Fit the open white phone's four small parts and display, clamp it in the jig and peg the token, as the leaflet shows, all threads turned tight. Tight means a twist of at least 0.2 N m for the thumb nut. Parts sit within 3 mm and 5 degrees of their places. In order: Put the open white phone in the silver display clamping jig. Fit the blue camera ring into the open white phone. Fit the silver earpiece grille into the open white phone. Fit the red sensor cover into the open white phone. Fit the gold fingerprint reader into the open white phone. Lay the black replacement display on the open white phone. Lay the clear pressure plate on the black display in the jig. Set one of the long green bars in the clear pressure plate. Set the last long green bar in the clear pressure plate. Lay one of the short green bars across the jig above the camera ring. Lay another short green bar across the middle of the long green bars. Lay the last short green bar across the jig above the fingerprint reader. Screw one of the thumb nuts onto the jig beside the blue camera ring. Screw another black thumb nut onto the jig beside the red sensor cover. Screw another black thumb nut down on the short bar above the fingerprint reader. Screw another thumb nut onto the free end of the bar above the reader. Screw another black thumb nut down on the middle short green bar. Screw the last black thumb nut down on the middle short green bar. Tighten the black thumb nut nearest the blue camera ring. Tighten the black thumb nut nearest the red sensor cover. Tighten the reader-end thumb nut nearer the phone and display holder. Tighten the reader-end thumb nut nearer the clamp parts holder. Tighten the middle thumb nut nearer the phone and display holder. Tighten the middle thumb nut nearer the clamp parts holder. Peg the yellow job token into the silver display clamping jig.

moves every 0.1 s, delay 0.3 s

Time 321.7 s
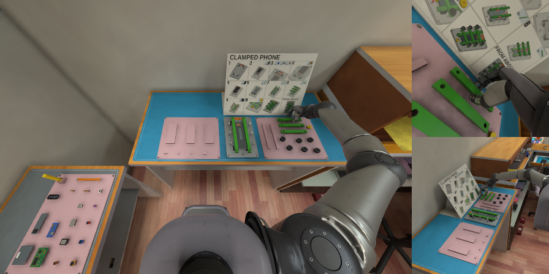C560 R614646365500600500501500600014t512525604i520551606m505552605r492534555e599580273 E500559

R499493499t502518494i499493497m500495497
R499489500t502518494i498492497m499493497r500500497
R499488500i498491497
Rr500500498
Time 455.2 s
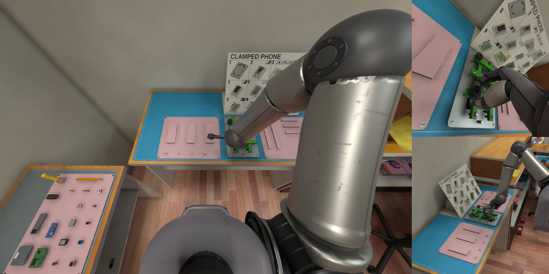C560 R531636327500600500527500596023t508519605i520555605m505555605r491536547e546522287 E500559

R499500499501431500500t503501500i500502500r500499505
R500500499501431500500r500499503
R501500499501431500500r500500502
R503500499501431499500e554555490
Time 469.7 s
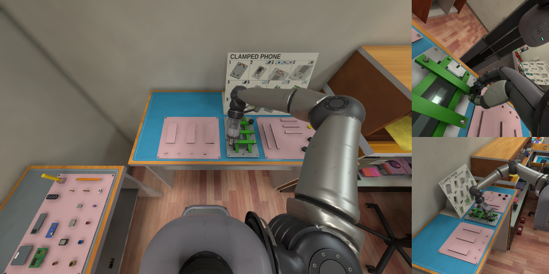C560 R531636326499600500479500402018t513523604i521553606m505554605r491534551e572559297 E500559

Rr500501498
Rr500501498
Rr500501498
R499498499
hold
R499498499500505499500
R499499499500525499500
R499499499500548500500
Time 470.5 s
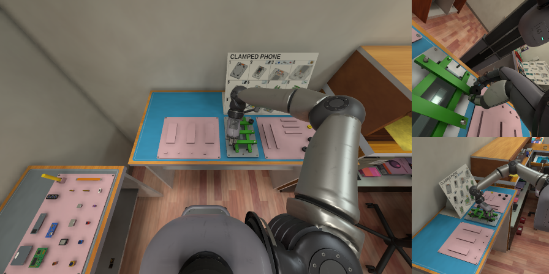C560 R531636326499600500479500402019t513523604i520554606m505554605r491535547e572559297 E500559

R499499499500565500500
R500498499500572501500e546497465
R499498500500574500500
R499498500500575501500t503514496i499493498m499492498r500501499
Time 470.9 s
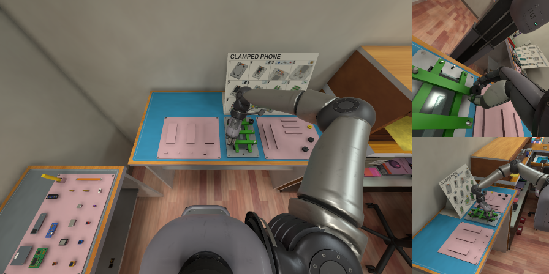C560 R531636326500600500442500419019t512523604i520553606m506555605r491535547e579558293 E500559

R499498500500575501500t503516495i499492497m499491497
R499499500501574501500t503517495i499491497m499490497
R497499500500571501500t502516495m500490496
R497498499500568501500
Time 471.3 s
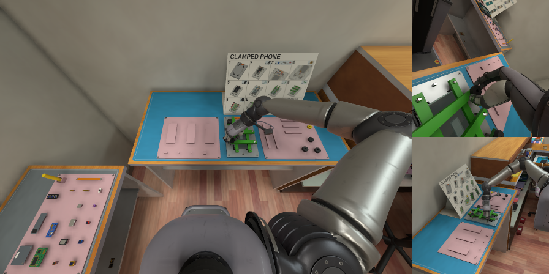C559 R531636326501600500401501488018t512524604i520554606m505555606r491536547e592555281 E500559

R497498500500567502500e421419517
R500497500500569501500
R502498501501572499500t505518494i499495498m499492497e386445520
R503498501501574497500
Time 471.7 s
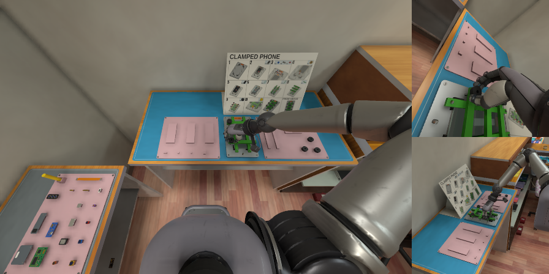C560 R529636326499600499421500561017t511523604i520550605m505554605r491536546e581536280 E500559

R504498500501574497500
R503498499501573497500t504517495
R502499499501558498500t500508498i499497499m500496499e406500490
R501500498501536499500t497499500i500499500m500501500
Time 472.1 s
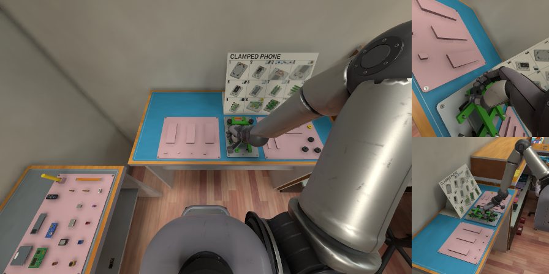C560 R530636326499600499490501599017t514524604i520552605m505554605r491536546e546521285 E500559

R501500498500504500500t497498500i500500499m500502500e500501501
R502501498499473500500t498497500i500502500m500503500
R501501498499450500500t499496500i500503500m500503500
R500500499500438501500t499496500i499506500m500504500r500499502
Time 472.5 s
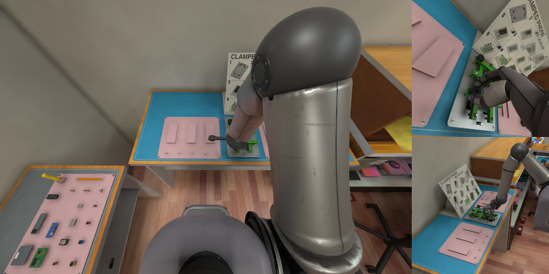C560 R531636327500600500537500593020t513522604i521553605m505556606r491536546e525521283 E500559

R499500498500434501500t500498500i499506500r500498505
R498500498501433501500r500498506
R499500498501433500500i500501500m501501500r500499505
R500500499501433500500r500500504
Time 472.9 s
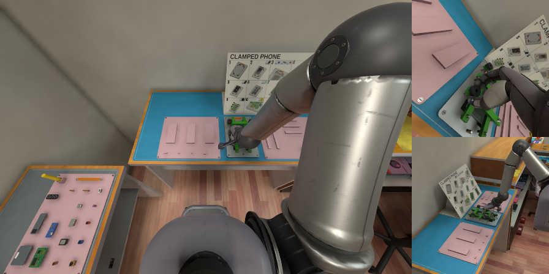C560 R530636326500600499470501595030t512518604i520560605m505560606r491535550e551522285 E500559

R502500500501434499500e595578476
R506500502502435499500r500500502e569580483
R507499502502435500500
R504498501501435501500
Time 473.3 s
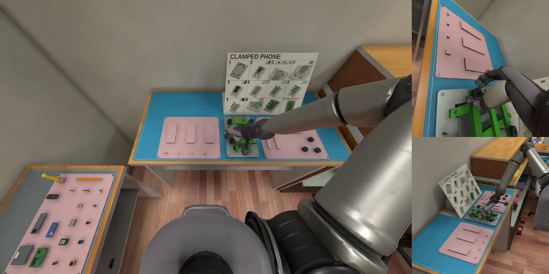C560 R529636326500600499417501556030t512518604i520560605m506561606r491534554e584538279 E500559

R501498499500434501500
R499498499499433501500
R498498499499433501500
R497499499499433500500t500501500m500498499
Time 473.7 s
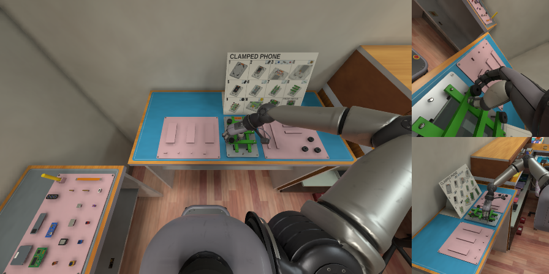C560 R531636326501600501402501478030t512518604i520560605m506561606r491534555e592556281 E500559

R498499498500433500500t500505500i500496500m500494499
R498499498500434500500
R499499499500447500500t500505500i500496500m500495500
R499499499499467500500t500504500i500496500m500501500
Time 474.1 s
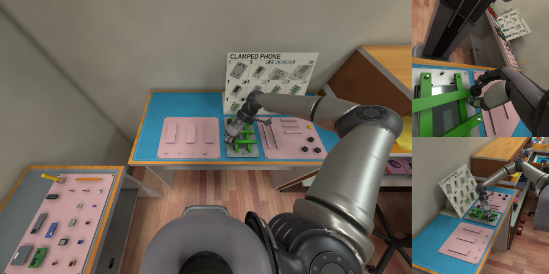C560 R531636326500600501444500417025t512520604i520558605m506557605r491534555e580559292 E500559

Rt500499500i500496500
Ri500495500
Rt500506498i499499499m500497499
Rt501514497i499497499m499493499r500500498
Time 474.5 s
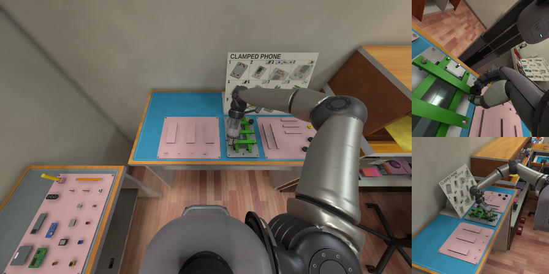C560 R531636326499600500477500403022t513522605i520555605m506557605r491534555e572559297 E500559

R499499499501505500500t501512497i499498499m499494499
R499499499501525500500i500496499r500500497
R499499498501548500500t500512497i499495499m500495498e532501481
R499499499500565500500r500500498
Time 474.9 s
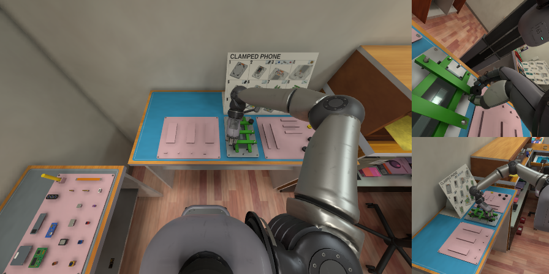C560 R531636326499600500478500403019t513523604i520555605m505555605r491534554e572559297 E500559

R499499499500572500500i499495499m500494498r500500498
R499499499499574500500t501512497r500500498
R498499500499574500500
R499499500500575501500t502514496i499494498m500492497r500501498
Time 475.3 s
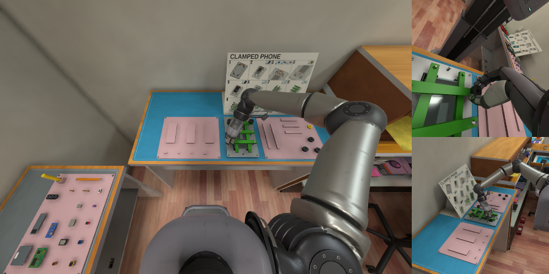C560 R531636326500600501426501432019t512524604i520554605m505555605r491534551e583559290 E500559

R498499500500574501500t503515496i499493498m500491497r500501498
R497499500501571501500t503516495r500501498
R496499500500568502500r500501498
R497498500500568502500t502516495e422420518
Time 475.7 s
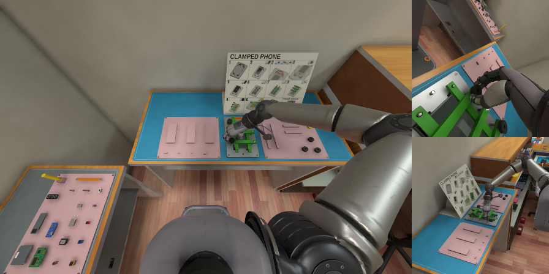C559 R531636326501600500400501509018t512524604i520554605m505556605r491535549e593553279 E500559

R499498500500569501500
R502498501501572499500
R503498501501574497500t505518495i499497499
R503498501501574497500
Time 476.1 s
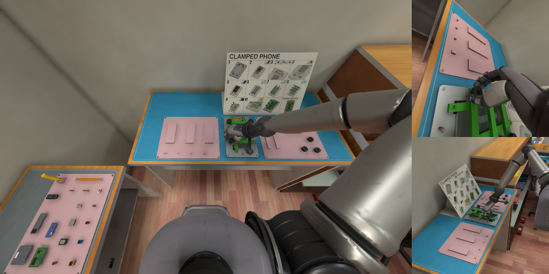C560 R529636326498600498442500581017t510524604i520551605m505555605r491536547e573530282 E500559

R503499500501573497500t504516495
R502499499501545498500t500507498i500497499m500496498
R501499499501503499500t497499500i500499500m500501500
R501499499500465500500t496498500i500500499m500502500
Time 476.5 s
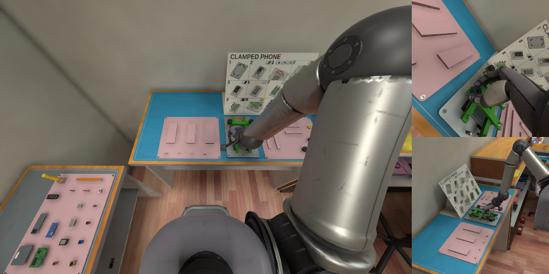C560 R531636326500600499510501599017t515524605i520554605m505555605r491536547e537521285 E500559

R502499499500444501500t497497500i500502500m500503500
R501499498500436501500t498497500i500503500m500504500
R498500498500433501500t499496499i500505500m500504500r500499502
R497500498500432500500t500497500i499505500r500499504
